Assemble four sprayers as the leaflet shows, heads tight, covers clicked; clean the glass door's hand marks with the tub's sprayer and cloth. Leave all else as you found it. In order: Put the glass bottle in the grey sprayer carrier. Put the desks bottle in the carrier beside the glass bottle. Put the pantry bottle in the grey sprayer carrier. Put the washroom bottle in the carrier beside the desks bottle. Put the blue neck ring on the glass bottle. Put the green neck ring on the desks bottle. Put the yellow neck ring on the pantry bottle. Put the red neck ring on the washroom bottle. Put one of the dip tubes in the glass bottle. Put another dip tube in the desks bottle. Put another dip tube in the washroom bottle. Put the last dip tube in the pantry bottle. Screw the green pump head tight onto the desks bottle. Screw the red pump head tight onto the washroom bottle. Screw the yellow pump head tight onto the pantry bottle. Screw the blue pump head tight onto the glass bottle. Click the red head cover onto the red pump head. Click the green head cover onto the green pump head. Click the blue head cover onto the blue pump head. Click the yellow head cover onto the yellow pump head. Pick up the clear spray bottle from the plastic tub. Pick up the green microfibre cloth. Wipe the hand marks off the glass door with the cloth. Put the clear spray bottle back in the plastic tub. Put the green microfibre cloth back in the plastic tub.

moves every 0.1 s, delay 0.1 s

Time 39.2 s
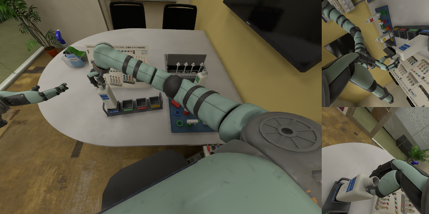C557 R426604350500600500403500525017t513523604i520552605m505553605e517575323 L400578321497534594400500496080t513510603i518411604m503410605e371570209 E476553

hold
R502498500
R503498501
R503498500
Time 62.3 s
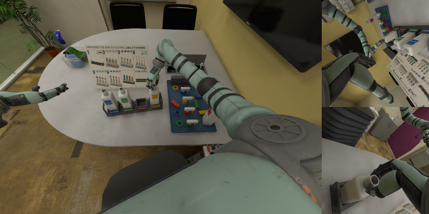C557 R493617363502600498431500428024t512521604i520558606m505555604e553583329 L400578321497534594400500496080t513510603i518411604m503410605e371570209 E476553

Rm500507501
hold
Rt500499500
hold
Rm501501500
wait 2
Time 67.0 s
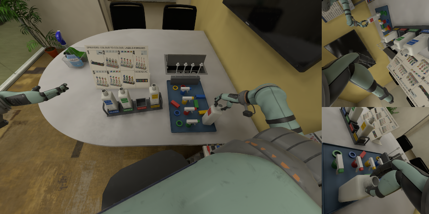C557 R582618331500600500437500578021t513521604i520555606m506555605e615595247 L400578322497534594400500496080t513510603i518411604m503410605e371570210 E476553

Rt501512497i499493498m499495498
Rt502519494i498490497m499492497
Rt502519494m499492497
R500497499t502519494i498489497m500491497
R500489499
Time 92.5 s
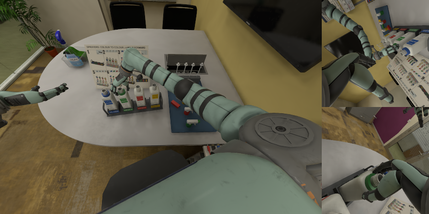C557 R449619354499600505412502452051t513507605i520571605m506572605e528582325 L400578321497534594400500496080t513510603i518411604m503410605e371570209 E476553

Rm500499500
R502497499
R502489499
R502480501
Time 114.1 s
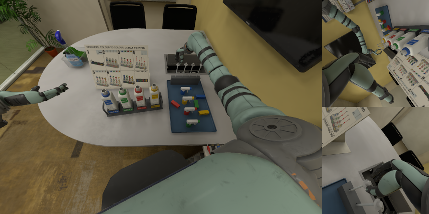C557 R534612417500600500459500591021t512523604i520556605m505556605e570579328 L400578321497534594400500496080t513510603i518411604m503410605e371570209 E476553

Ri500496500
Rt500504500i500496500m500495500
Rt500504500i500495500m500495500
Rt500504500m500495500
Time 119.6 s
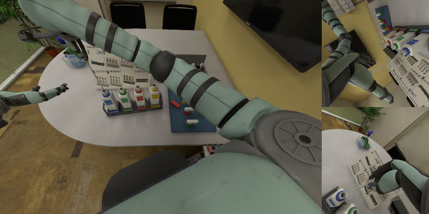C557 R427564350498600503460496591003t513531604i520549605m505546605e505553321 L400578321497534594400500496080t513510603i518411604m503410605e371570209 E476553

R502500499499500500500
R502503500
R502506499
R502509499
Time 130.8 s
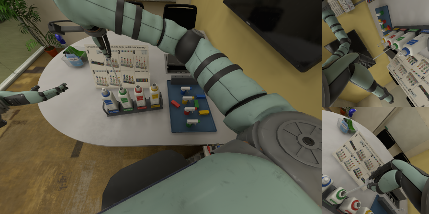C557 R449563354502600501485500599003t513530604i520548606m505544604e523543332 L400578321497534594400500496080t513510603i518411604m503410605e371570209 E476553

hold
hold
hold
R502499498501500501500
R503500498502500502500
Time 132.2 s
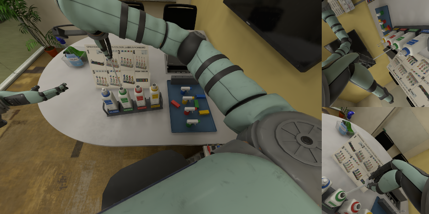C557 R450565354499600504485496599003t513530604i520548606m505544604e525545333 L400578321497534594400500496080t513510603i518411604m503410605e371570209 E476553

R501509499
R502514499
R502520499
R502529500t500506498i499492497m500501500
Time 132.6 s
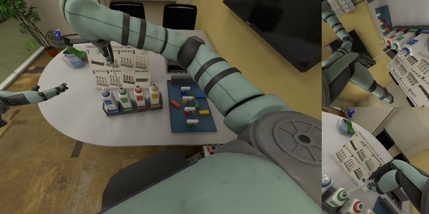C557 R449571354499600504485496599003t513530604i520548606m505544605e526548333 L400578321497534594400500496080t513510603i518411604m503410605e371570209 E476553

R502537499
R501541499
R501541499t501506498
R502541499
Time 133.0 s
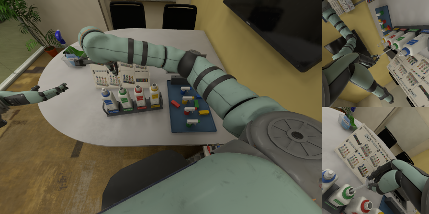C557 R449588354499600504485496599003t512530604i521547606m505545605e527558333 L400578321497534594400500496080t513510603i518411604m503410605e371570209 E476553

R502540499
R502537499
R501532499
R501520499t503506498m500499499
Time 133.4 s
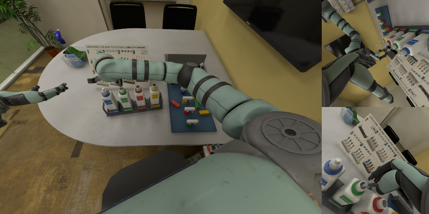C557 R449606354499600504485496599003t512530604i521547606m505545605e529568331 L400578321497534594400500496080t513510603i518411604m503410605e371570209 E476553

R502509499t502505499i498495498
R502502500t501502500i499498500m500499500
Rt499500500i500501500m500501501
Rt500499500i500501500m500502501
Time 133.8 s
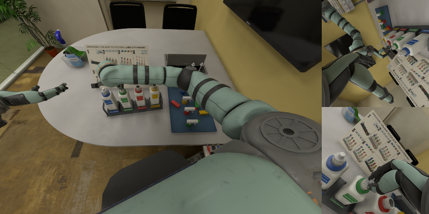C557 R449610354499600504485496599004t512529605i521547606m505545605e529572330 L400578321497534594400500496080t513510603i518411604m503410605e371570209 E476553

R501499499t500498499i500502499m500503500
Rt500497500i500502500m500504500
Rt500494500i500507500m500509500
Rt501493500i500508500m500509500
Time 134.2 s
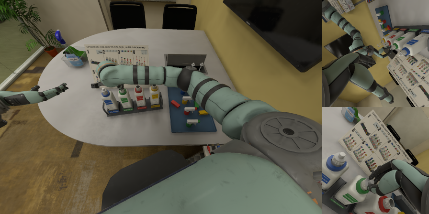C557 R449610354499600504485496599009t512527604i521550606m505548605e529572330 L400578321497534594400500496080t513510603i518411604m503410605e371570209 E476553

Rt501496500i499506500
Rm500503500
hold
hold
R505493502
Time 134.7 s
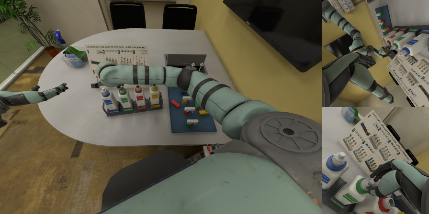C557 R449610354499600504485496599022t512522604i520556606m505556605e529572330 L400578321497534594400500496080t513510603i518411604m503410605e371570209 E476553

R511487505
R523486511499502500500
R536487518499503500500
R547492525500503500500
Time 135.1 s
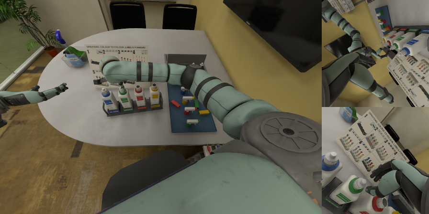C557 R455606357499600504486496599022t512522604i520557606m505556605e534570332 L400578321497534594400500497080t513510603i518411604m503410605e371570209 E476553

R554497529500503500500
R556499530499504500500
R555499530499504500500
R555499530499504499500
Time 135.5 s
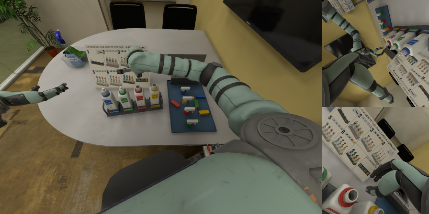C557 R477605370498600503491497600022t512522604i520557606m505556605e554569334 L400578321497534594400500497080t513510603i518411604m503410605e371570209 E476553

R555498530500504499500
R555498530500504500500
R556499530499504500500
R556499530499504499500
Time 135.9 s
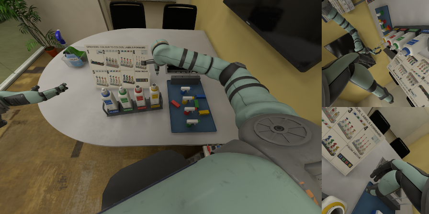C557 R501605383499600502497498600022t512522604i520557606m505556605e572567332 L400578321497534594400500497080t513510603i518411604m503410605e371570209 E476553

R556499530500504499500
R555499530500504500500
R554499530500504500500e518491493
R555500529500503500500
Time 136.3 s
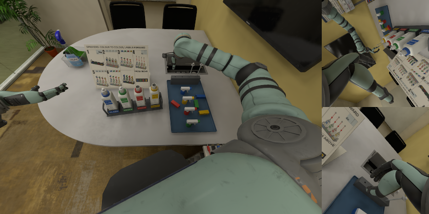C557 R525605397499600501503499600022t512522604i520557606m505556605e585564328 L400578321497534594400500497080t513510603i518411604m503410605e371570209 E476553

R554502529500503500500
R552505528500504500500
R548505526500504499500
R535503519501503499500
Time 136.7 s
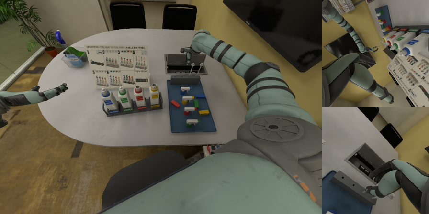C557 R549607411499600500508501600022t512522604i520557606m505556605e590562326 L400578321497534594400500496080t513510603i518411604m503410605e371570209 E476553

R522502511
R511500504
hold
hold
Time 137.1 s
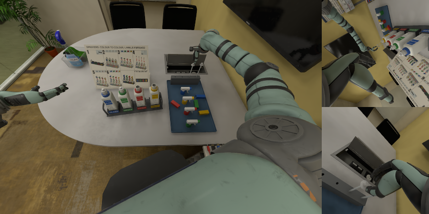C557 R561608417500600500510500599022t512522604i520557606m505556605e589562326 L400578321497534594400500496080t513510603i518411604m503410605e371570209 E476553

R499499499
hold
R500504499
R500509499
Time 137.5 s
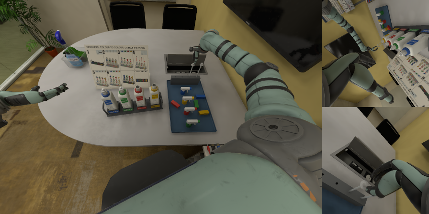C557 R561609417500600500510500599022t512522604i520557606m505556605e589562326 L400578321497534594400500496080t513510603i518411604m503410605e371570209 E476553

R500510499
R500510499t500503500i500496500m500497500
Rt500505500i500494500m500495500
R500500498t500505500i500493500m500495500
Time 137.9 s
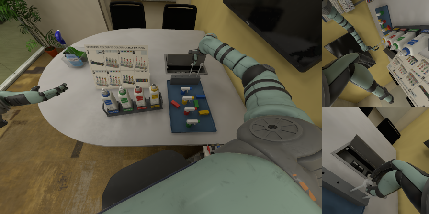C557 R561613417500600500510500599021t512522604i520556606m505556605e589565326 L400578321497534594400500496080t513510603i518411604m503410605e371570209 E476553

Rt500504500i500493499m500495500
Rt500504500i500493499m500495500
Rt500504500i500494500m500495500
Rt500499500i500499500
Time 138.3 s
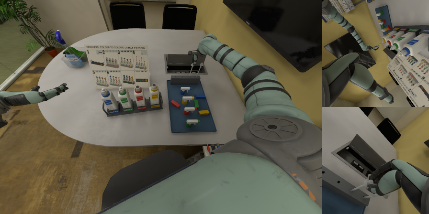C557 R560614417500600500510500599010t512527605i520548606m505550606e589565326 L400578321497534594400500496080t513510603i518411604m503410605e371570209 E476553

Rt501504498i499499499m500498498
Rt501509497i499498498m500497497
Rt501513496i499496498m500496497
R501497499t501507498i499497499m500498499
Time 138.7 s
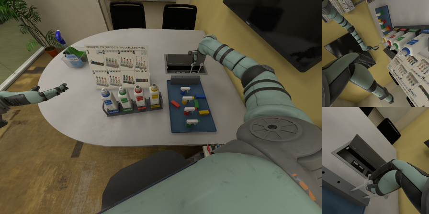C557 R560614417500600500510500599007t513528604i520547605m505548605e589565326 L400578321497534594400500496080t513510603i518411604m503410605e371570209 E476553

R501488499t501502500m500501501
R500477499
R499461498
R496449496t501503499i500496499m500499500
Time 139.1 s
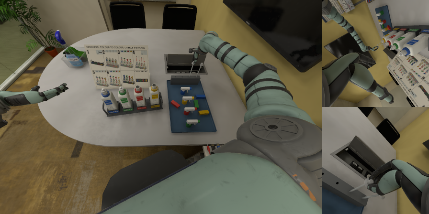C557 R561609417500600500510500599006t512529604i520548606m505546604e589563326 L400578321497534594400500496080t513510603i518411604m503410605e371570209 E476553

R487450490t501505499i500496499
R476457483499500500500t502506498i499495498m500498499
R463468475t502507498e498486502
R453477469t502507498i499494498m500498499e495488504
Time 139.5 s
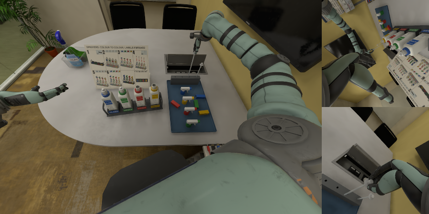C557 R555589413500600500510500599005t512529604i520548606m505546604e591555326 L400578321497534594400500496080t513510603i518411604m503410605e371570209 E476553

R449481466499500501500t502508498i499493498
R447483465t502509497m500498499
R447483464i498492497
R447483464t502508498i498491497
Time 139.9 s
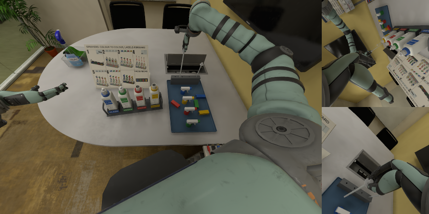C557 R533580399500600500511500599003t512530604i521548606m505544603e588550328 L400578321497534594400500496080t513510603i518411604m503410605e371570209 E476553

R447483464t503507498m500499500
R446483465
R447483465
R448482465499500501500
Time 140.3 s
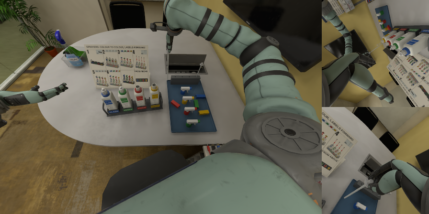C557 R509573384499600500511500599002t511531604i521547606m505543603e576546334 L400578321497534594400500496080t513510603i518411604m503410605e371570209 E476553

R448482464
R449483465
R452485468499500500500
R458488471e460485498
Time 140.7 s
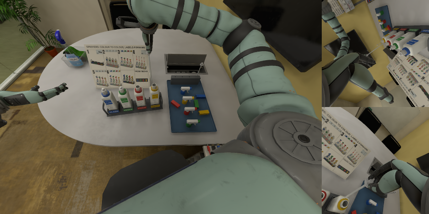C557 R486566368499600500511501599002t511531604i521547606m505543603e557536337 L400578321497534594400500496080t513510603i518411604m503410605e371570209 E476553

R471493479t504508498i497491496e471495498
R485498488e483500499
R495500495t505506498e492502500
Rt504504499i498493498m500502501e498502500
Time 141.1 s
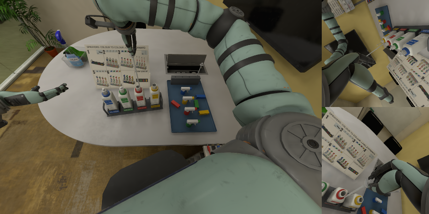C557 R472563360500600499511501599002t511530604i521547606m505543603e544532336 L400578321497534594400500496080t513510603i518411604m503410605e371570209 E476553

Rt504505499
R501498498500500501500t503504499i498494498
R501499498t502504499
Ri498495498
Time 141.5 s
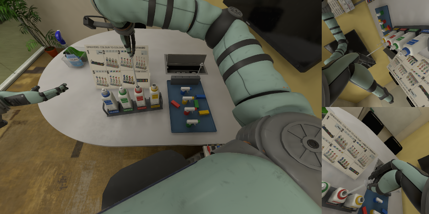C557 R471564359499600499511502599004t513529604i521547606m505544604e543532336 L400578321497534594400500496080t513510603i518411604m503410605e371570209 E476553

R502499500502500500500i499495498
R503500499503500501500
R503500498503500501500
R502499498503500501500
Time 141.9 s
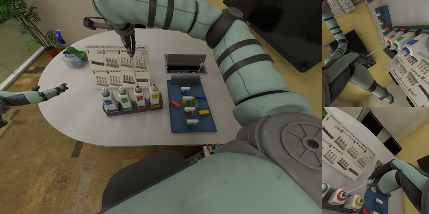C557 R471564359498600501511499599005t513528604i520547606m505544604e544533336 L400578321497534594400500496080t513510603i518411604m503410605e371570209 E476553

R502499498
R502499498501500500500
hold
hold
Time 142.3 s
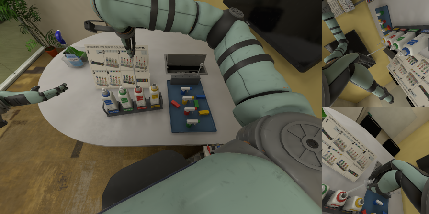C557 R472564359497600504511496599005t513528604i520547606m505544604e545533336 L400578321497534594400500496080t513510603i518411604m503410605e371570209 E476553

R502499501499500500500
R502499501498500500500
R503499501497500499500
R503499501
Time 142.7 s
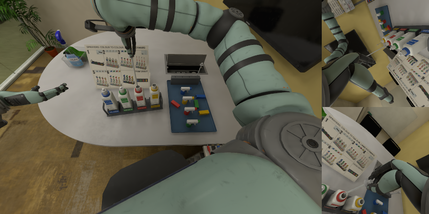C557 R472564359497600503511498599005t513528604i520547606m505544604e545533336 L400578321497534594400500496080t513510603i518411604m503410605e371570209 E476553

R502498501499500500500
hold
hold
R501501498
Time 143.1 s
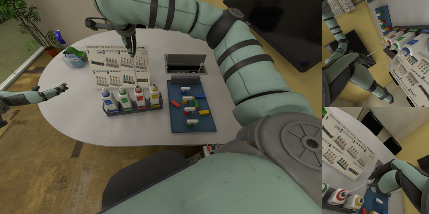C557 R472564360498600500511500599005t513528604i520547606m505544604e545533336 L400578321497534594400500496080t513510603i518411604m503410605e371570209 E476553

R501503497
R501506498
R502509499
R502515499
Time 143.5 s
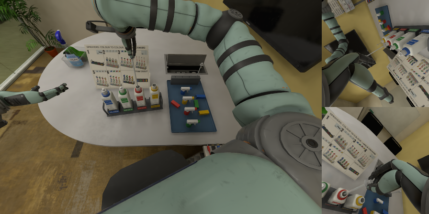C557 R472566359498600500511500599005t513528604i520547606m505544604e545534336 L400578321497534594400500496080t513510603i518411604m503410605e371570209 E476553

R502521499
R501529500
R501537500
R502541499e500532501
